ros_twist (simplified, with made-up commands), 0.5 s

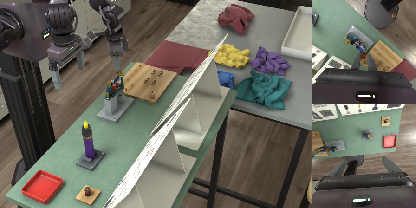R 441 -290 328, 0 0 -100, 0 -100 0, 110. L 437 -6 195, -1 0 -100, -55 83 1, 20. Base. Camera 1134 -1083 1047, -34 69 -63, 90 44 0

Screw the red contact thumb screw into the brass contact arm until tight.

right_twist: {linear: {x: 0.000, y: 0.000, z: 0.000}, angular: {x: 0.00, y: 0.00, z: 0.00}}
right_gripper: {position: 0.110}
left_twist: {linear: {x: 0.001, y: 0.000, z: 0.000}, angular: {x: 0.00, y: -0.01, z: 1.97}}
left_gripper: {position: 0.020}
cmd_vel: {linear: {x: 0.000, y: 0.000}, angular: {z: 0.000}}
